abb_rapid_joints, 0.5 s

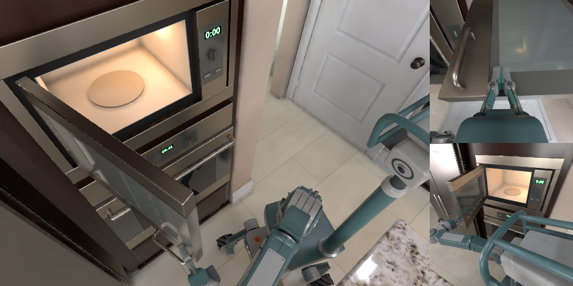R joints -37 28 60 88 -111 -3, 522 144 1368, 27 -96 1, 0 1 100, 0. Base. Camera 496 350 2029, -17 -58 -79, -96 29 -1
MoveAbsJ [-36.9,27.5,59.8,88.5,-111.1,-3.1], vmax, fine, tool0;
g_MoveTo 0.0;
Set_base [0.0,0.0,0.0];

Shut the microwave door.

MoveAbsJ [-35.6,6.6,88.9,91.5,-107.8,5.2], vmax, fine, tool0;
g_MoveTo 0.1;
Set_base [0.1,0.2,0.0];
